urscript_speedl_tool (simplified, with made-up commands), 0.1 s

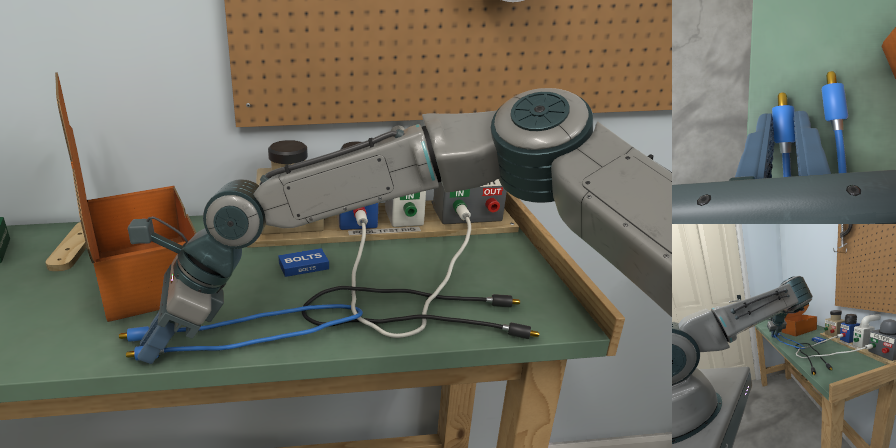R -248 495 611, -57 81 -10, -18 -1 98, 16. Camera 1333, 0 46 89, 100 1 0

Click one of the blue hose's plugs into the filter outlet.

speedl(in_tool([0.041, 0.002, -0.056, -0.03, 0.00, 0.04]), a=5)
rq_move(255)
